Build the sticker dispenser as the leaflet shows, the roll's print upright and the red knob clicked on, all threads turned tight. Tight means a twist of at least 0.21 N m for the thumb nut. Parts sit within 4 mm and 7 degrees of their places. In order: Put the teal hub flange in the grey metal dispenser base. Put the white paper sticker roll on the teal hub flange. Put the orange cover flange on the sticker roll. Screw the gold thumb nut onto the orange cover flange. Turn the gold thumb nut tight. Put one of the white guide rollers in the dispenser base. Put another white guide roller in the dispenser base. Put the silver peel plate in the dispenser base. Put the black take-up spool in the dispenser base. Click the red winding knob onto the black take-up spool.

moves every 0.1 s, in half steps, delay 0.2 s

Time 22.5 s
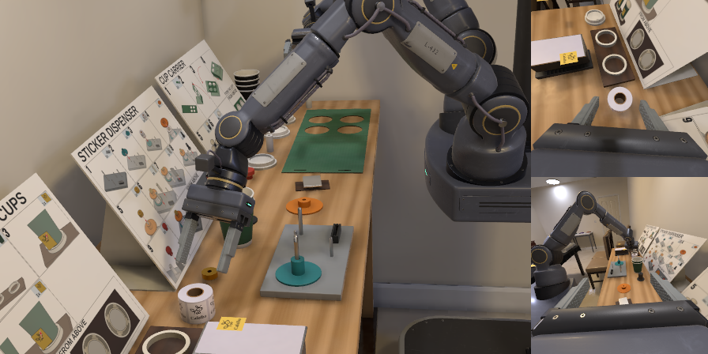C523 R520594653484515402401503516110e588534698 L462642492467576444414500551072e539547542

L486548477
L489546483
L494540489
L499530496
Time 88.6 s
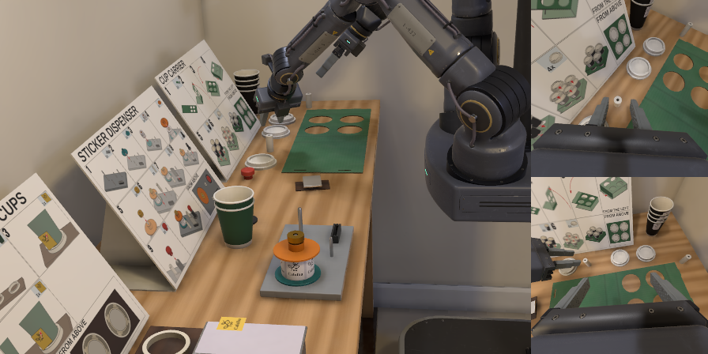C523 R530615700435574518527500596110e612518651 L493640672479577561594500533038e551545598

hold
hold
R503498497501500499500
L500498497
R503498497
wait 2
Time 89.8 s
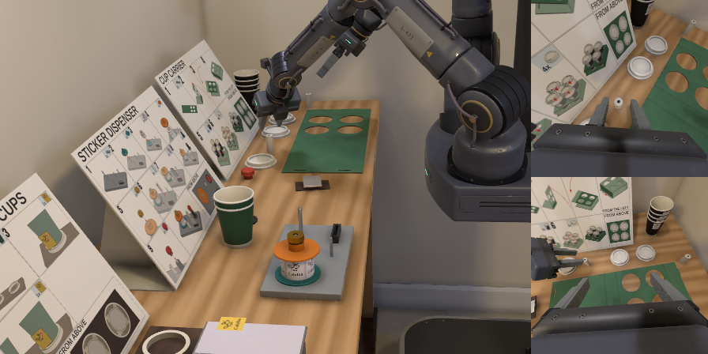C523 R531615699436574518527500596110e611518650 L491646674479577560594500533038e548550601

L500532503
L501516499
hold
L501498499
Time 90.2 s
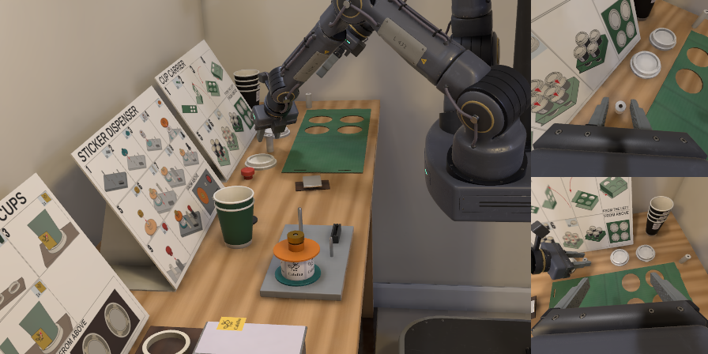C523 R531615699436574518527500596110e611518650 L490654677479577560594500533038e544555602

L503498500500500500462
hold
L501498499
hold
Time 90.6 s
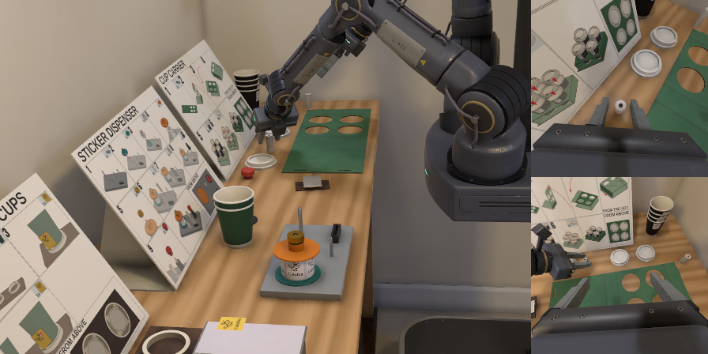C523 R531615699436574518527500596110e611518650 L490654677479577560594500533038e544555602

hold
hold
hold
hold
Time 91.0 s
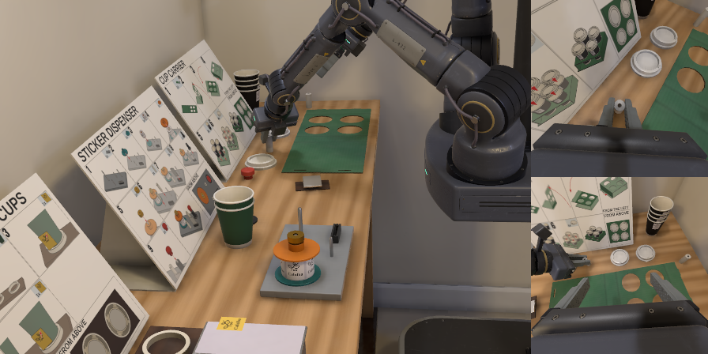C523 R531615699436574518527500596110e611518650 L490654677479577560594500533016e544555602

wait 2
L501476493
L501456484
L503454458501492501500
L504468431500484500500
L502478407500482500500
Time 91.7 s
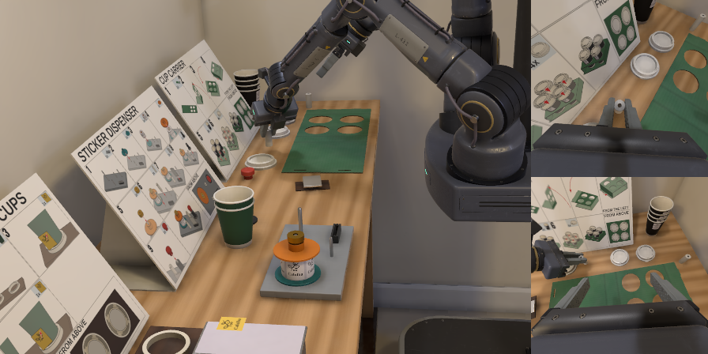C523 R531615699436574518527500596110e611518650 L490647673477576560593500536016e547549598

L502484395500480500500
L502486393500480500500
L504486394500480500500
L504488394500480500500
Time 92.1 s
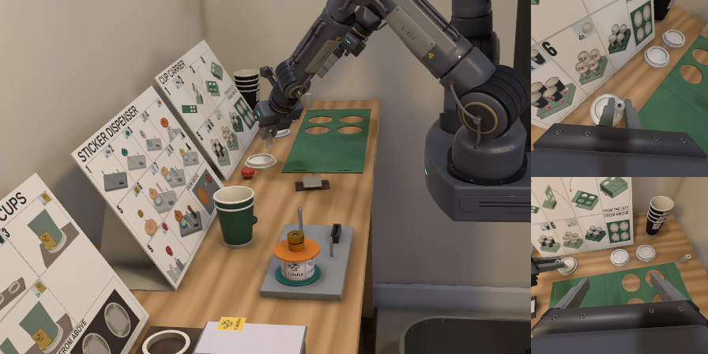C523 R531615699436574518527500596110e611518650 L490643651468576556587500549016e547540581

L504488391499480499500
L504488394499480499500
L504488394500478500500
L505488392500478500500
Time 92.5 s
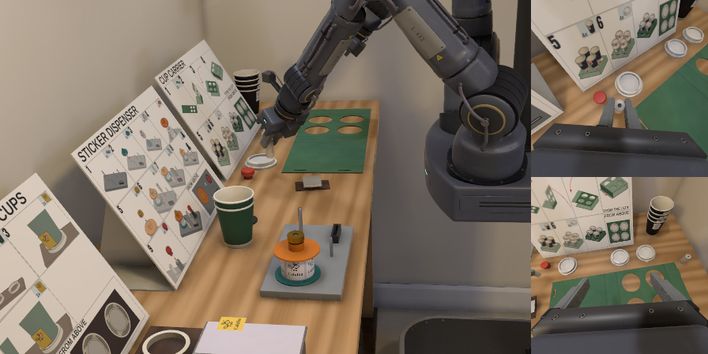C523 R531615699436574518527500596110e611518650 L491640625459577549577500564016e548536561

L506486391500478500500
L509484394500478500500
L511486395500478500500
L515486397500476500500
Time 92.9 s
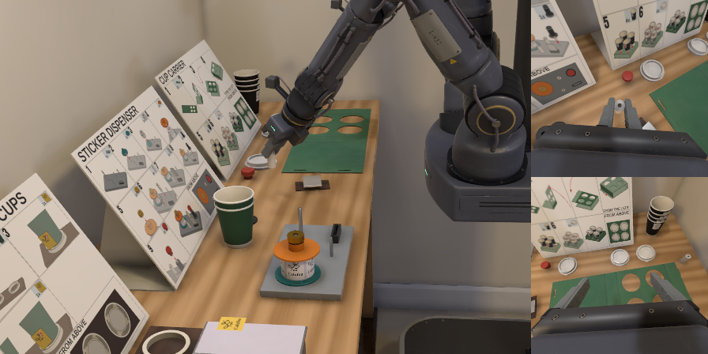C523 R531615699436574518527500596110e611518650 L492638604452576543567500575016e555533542

L518484397500474500500
L521482397500470500500
L523482397500468500500
L526482397499468499500
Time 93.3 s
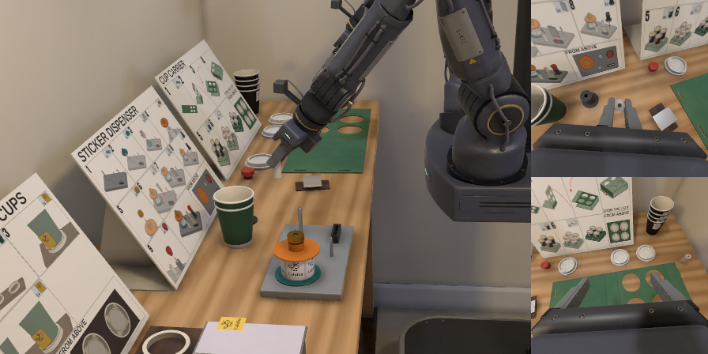C523 R531615699436574518527500596110e611518650 L495634581444576533550500586016e568530530

L532480399499466499500
L536480401500464500500
L536480401500464500500
L535488402499464501500
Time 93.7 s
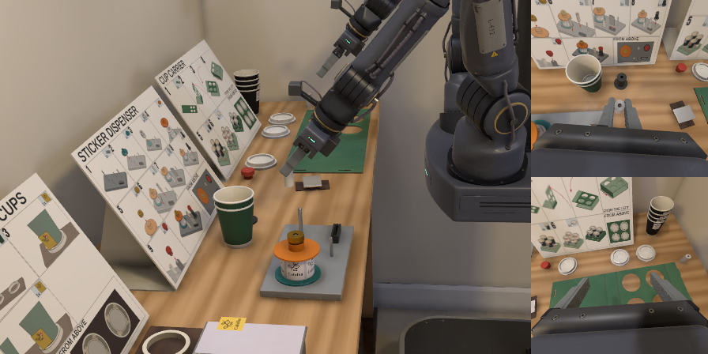C523 R531615699436574518527500596110e611518650 L501630558438577517526500597016e585525529

L533498412499466501500
L524508433500478500500
L514516460500492500500
L508520472
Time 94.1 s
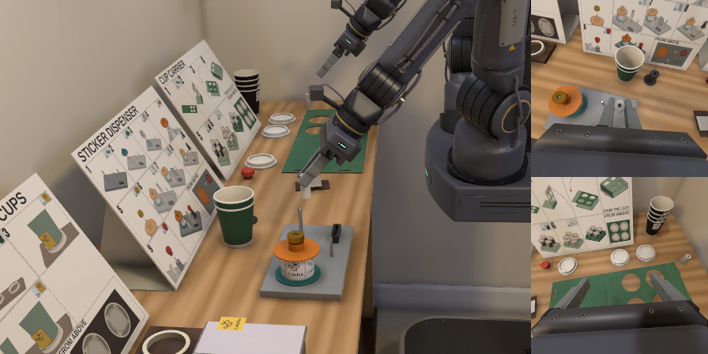C523 R531615699436574518527500596110e611518650 L508629539436577502503500600016e594523531

L508520472500498503500
L510520473
L510522476
L506522480500498500500
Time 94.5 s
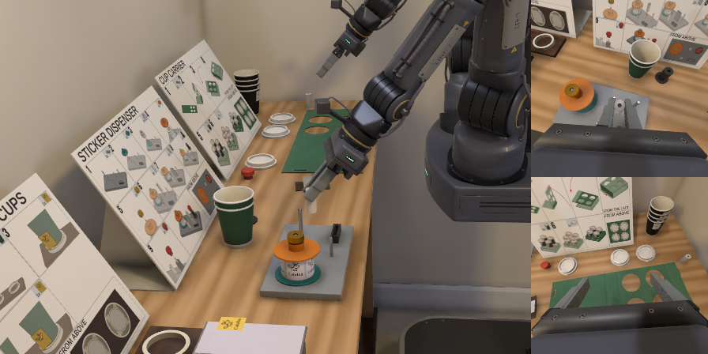C523 R531615699436574518527500596110e611518650 L509634533435576501501500600016e592525526

L504514487
hold
hold
hold
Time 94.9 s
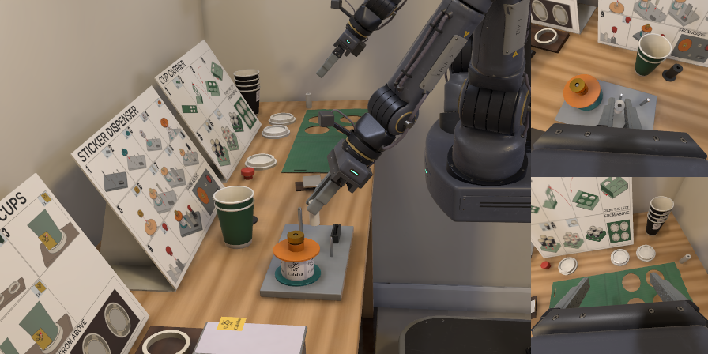C523 R531615699436574518527500596110e611518650 L510637530435576500501500600016e591527523

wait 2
L501500501
L501500504
hold
L503498500
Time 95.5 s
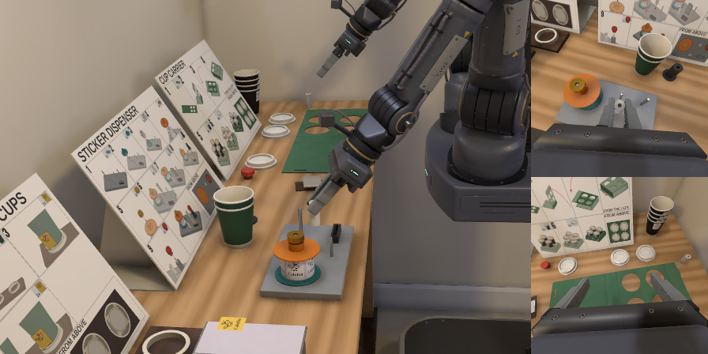C523 R531615699436574518527500596110e611518650 L510637530435576500501500600016e590527523

hold
hold
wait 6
L483502503
L465504504
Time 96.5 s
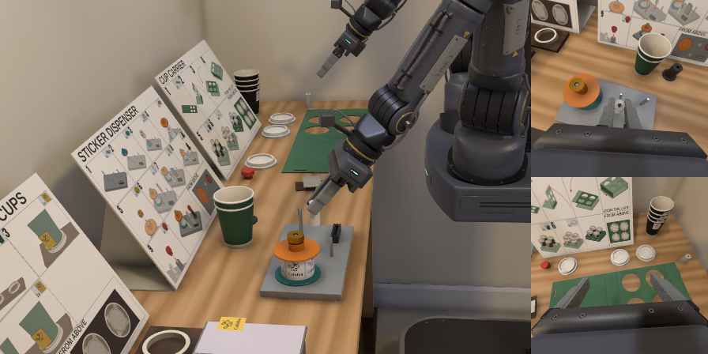C523 R531615699436574518527500596110e611518650 L510637530435576500501500600016e590527523

L460506506
L466506506
L477506503
L492508500
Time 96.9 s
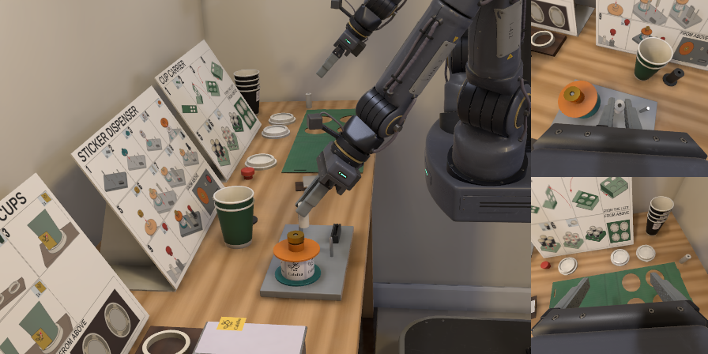C523 R531615699436574518527500596110e611518650 L502639531436576500501500600016e583529521

L500508500
L501508501
hold
hold
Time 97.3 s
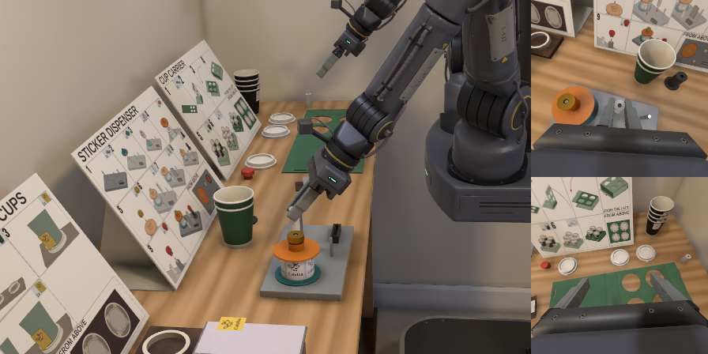C523 R531615699436574518527500596110e611518650 L501641531435576500501500600016e580531519

hold
hold
hold
L503514500
L503530500
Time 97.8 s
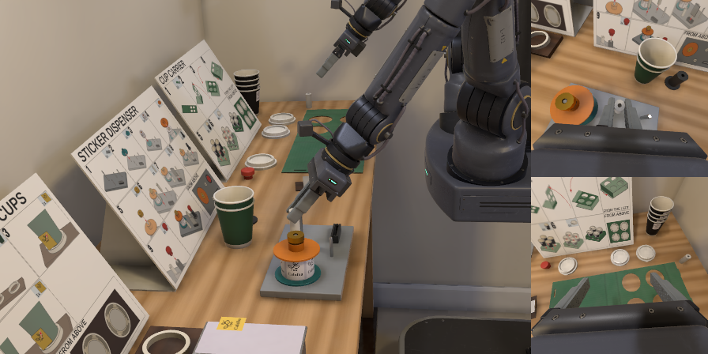C523 R531615699436574518527500596110e611518650 L501641531435576500501500600016e580531519

L501534501
L503530500
L503524500
L501516501500500500517
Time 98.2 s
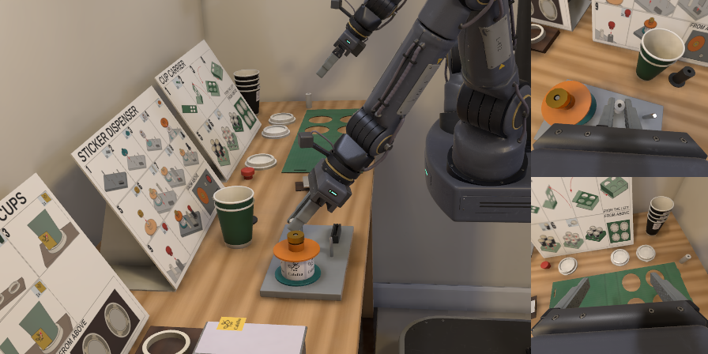C523 R531615699436574518527500596110e611518650 L501649531435576500501500600016e575536514

hold
hold
hold
hold
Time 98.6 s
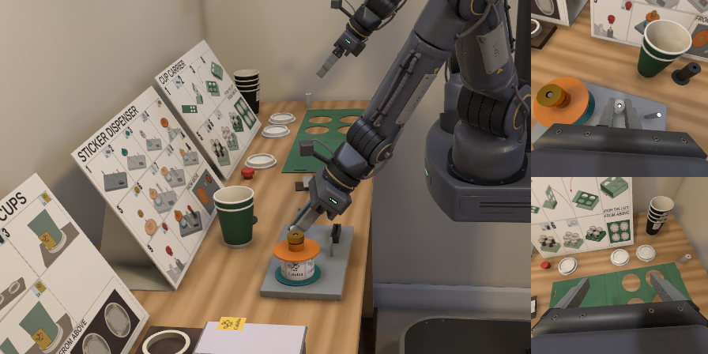C523 R531615699436574518527500596110e611518650 L501650531436576500501500600025e574538513

hold
hold
L503498500
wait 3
R501476501 L501478501
R501448501 L503458506
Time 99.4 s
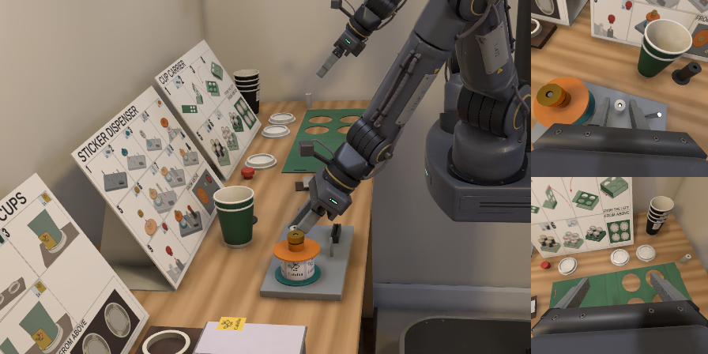C523 R531615699436574518527500596110e611518650 L501650531436576500501500600033e574538512

R504428501501496499500 L504446516500502500500
R504426504506490494497 L506440528501504501500
R504458507514474483500 L507436544500506503500
R507498507520462474494 L507436555500506503500
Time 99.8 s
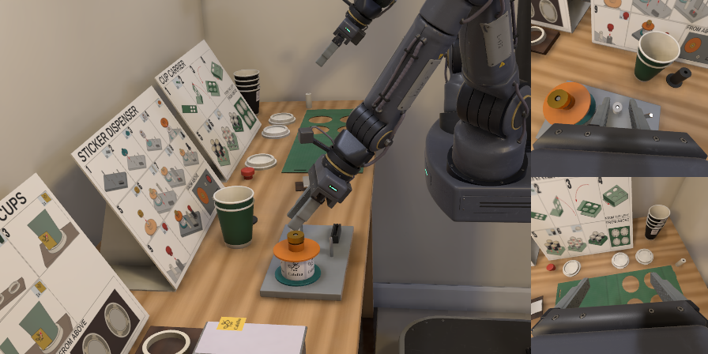C523 R531603699436575518525498597110e610522633 L501641533435576501502500600033e581530521

R506518508518462476500 L507442552
R506524506515470482500 L507456541500504500500
R507526504514474483500 L506462534500504500500
R506526506514474483497 L504462533500504503500
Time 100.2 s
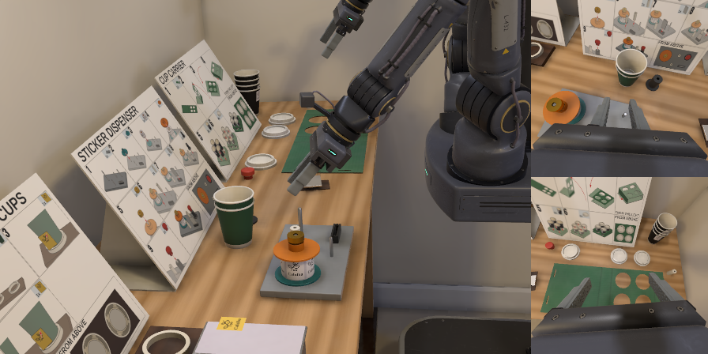C523 R531602701446583513498484599104e606521636 L502629544434575503505500600033e590523531

R507534507517468480500 L504458535
R509542508521462476497 L506456540500504500500
R510546510520456474500 L507462535500504500500
R511548508517446474497 L506472525501504501500
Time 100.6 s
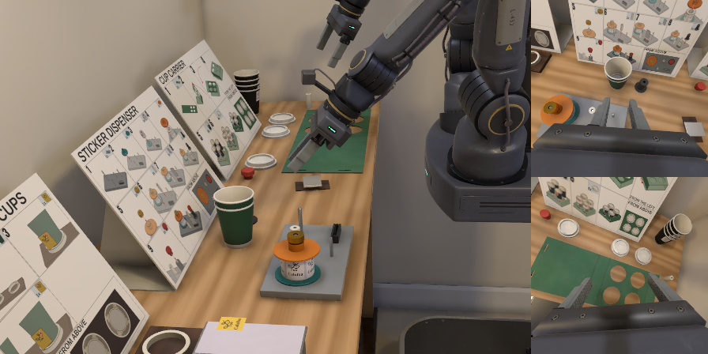C523 R533610702456589512473474593098e601521641 L503620551433574505507500600033e597522532

R511546508514444477500 L506486514
R513544507514442477497
R513542507513442476500 L501498501
R511540508513442476497
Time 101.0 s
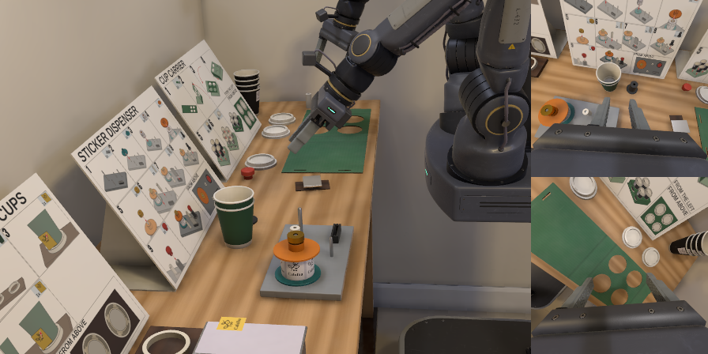C523 R535620704469595509434472570092e595521651 L504615556433574507510500600033e600522532

R511538508511442480500
R511536508508438483497
R510532507506438486500
R509530508504438487497
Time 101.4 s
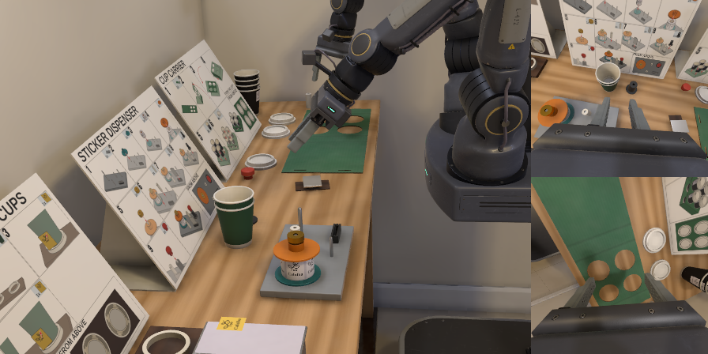C523 R537630705482598507407481530086e589523659 L504615556433574507510500600033e600522532

R507526510503438489500
R507524510503438489497
R506522511504436490500
R501520513504436493497
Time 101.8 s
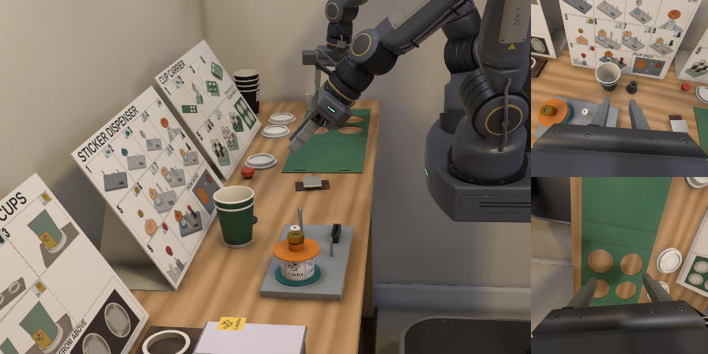C523 R538636707490599503402490482080e586525668 L504615556433574507510500600033e600522532

R501518513503436494500
R500514514503438497497
R499510516503436497500
R497508517503436497497
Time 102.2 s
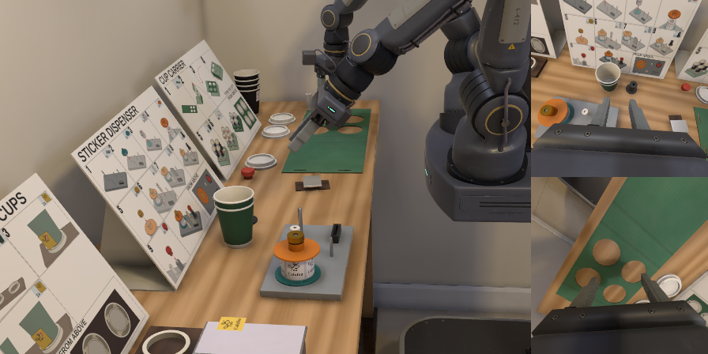C523 R538641710495600501422497438074e584527675 L504615556433574507510500600033e600522532

R496506518504436499500
R494504520506436500496
R493500521507436501500
R490496524507436504497
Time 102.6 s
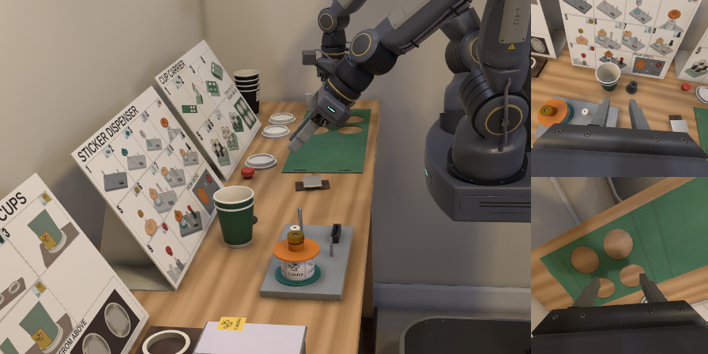C523 R537643715495600502467500406067e584528682 L504615556433574507510500600033e600522532

R490494527507436504500e507504521
R489492528509436503497
R487488530511438503500
R489482534514436503497
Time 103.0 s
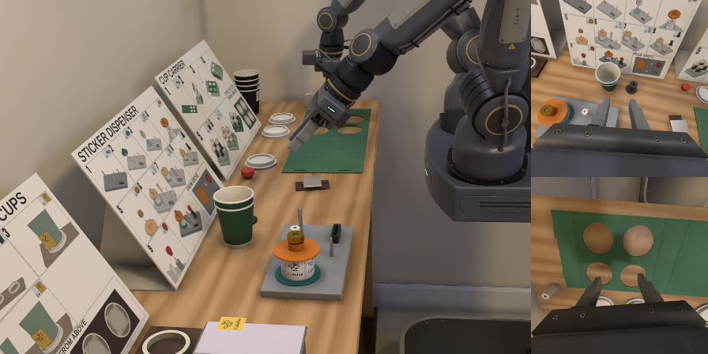C523 R535642720492600504509505400061e586529687 L504615556433574507510500600033e600522532

R487478535516438504500
R487476538518440504496
R489474540518440504500
R487470538518440504497
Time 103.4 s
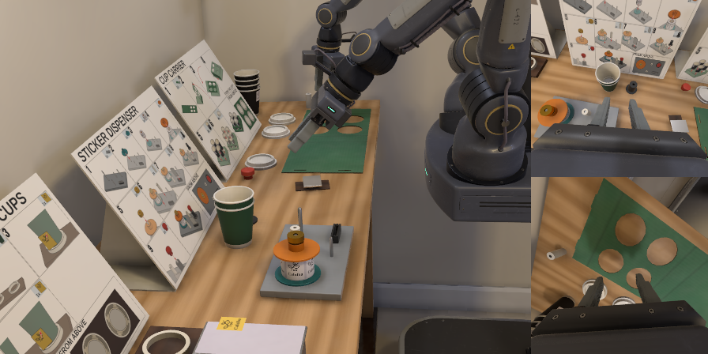C523 R532638728486599510554516417054e590529691 L504615556433574507510500600033e600522532

R488464544523438503500
R490462544527442498497
R490458547531442497500
R490454547531444497496
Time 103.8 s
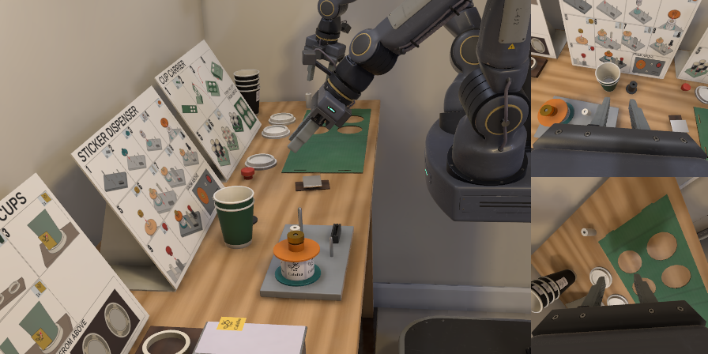C523 R529632737478596517584527454048e595528694 L504615556433574507510500600033e600522532

R493448550531444497500
R496444550534446497497
R499444547535448493500
R497440548538450490497
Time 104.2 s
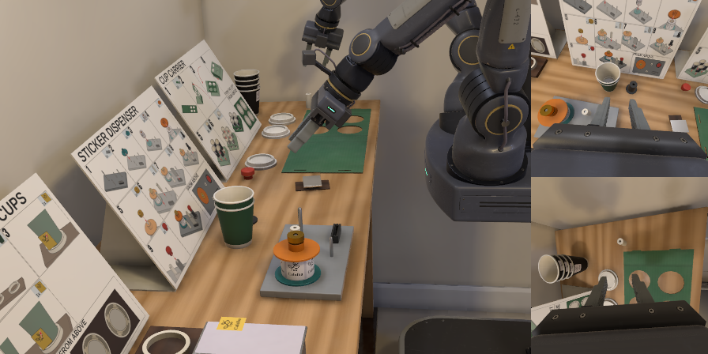C523 R527621748471591529595530500041e601527695 L504615556433574507510500600033e600522532

R499446547541452487500
R500458542541452487500
R500492540537456488500
R502538533531466491500
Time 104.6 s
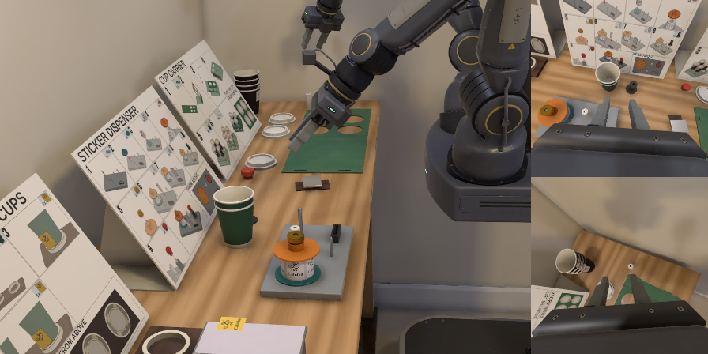C523 R526610758465583543589515543038e606526695 L504615556433574507510500600033e600522532

R500576520520478494500
R501596510507492499497
R503600506501498501497
R501590501501500501497
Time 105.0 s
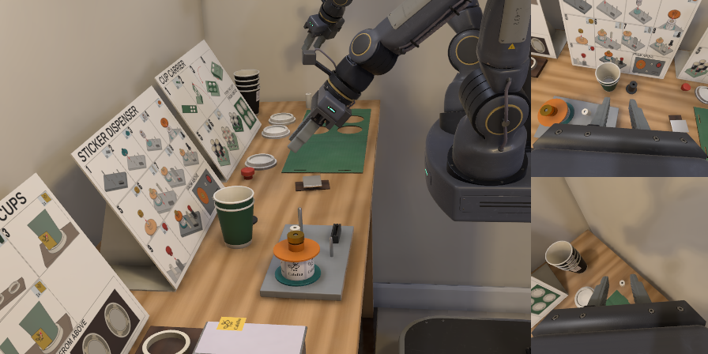C523 R526620764459577549577500564038e598529698 L504615556433574507510500600033e600522532

R504572499
R501546499
R503520500
hold
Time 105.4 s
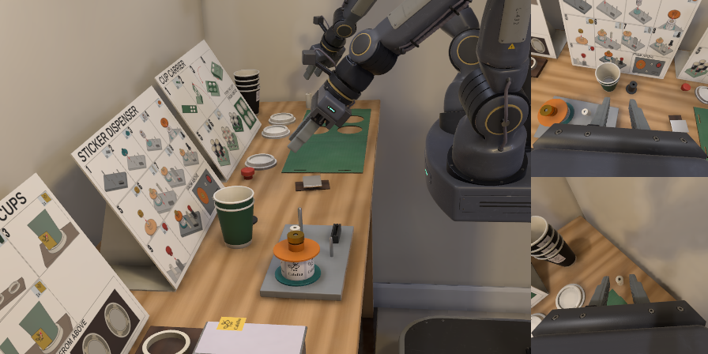C523 R526639765459576550577500564035e584535697 L504615556433574507510500600033e600522532

R503500500
hold
hold
R500502500
R493516507
